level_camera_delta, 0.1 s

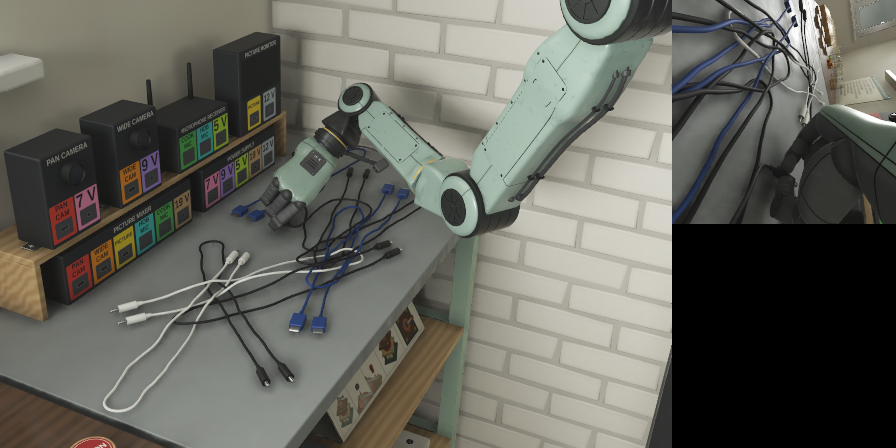R -94 698 1353, -53 82 22, -36 1 -93, 0, tips 21 43 128, 25 67 131, 8 54 76, -14 52 67. Base. Camera 707, 1 46 89, 100 -2 0

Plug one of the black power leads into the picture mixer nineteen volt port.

R500504498500500500500t504514494i503486491m500500500r500500501 B500500500
